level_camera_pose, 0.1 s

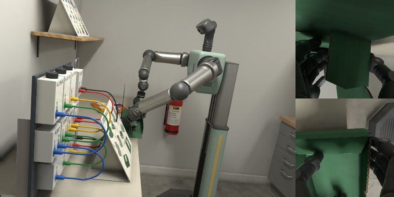R -12 545 1902, -9 99 12, 99 8 9, 76, tips 0 -48 145, 23 47 147, 0 46 146, -23 46 147. L -77 567 1733, -21 55 81, -96 2 -27, 66, tips 0 45 145, 23 -48 145, 0 -38 146, -23 -39 147. Base. Camera 1451, 3 21 98, 99 -13 0
R497636726491599512599508509076t500500500i500500500m500500500r500500500 L481642683479555581404502473066t500500500i500500500m500500500r500500500 B500500500

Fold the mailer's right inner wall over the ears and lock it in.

R496638727495599513600504508074t500501500i500499500m500498500 L481644683477556580404499473065t500499500i500508501r500499500
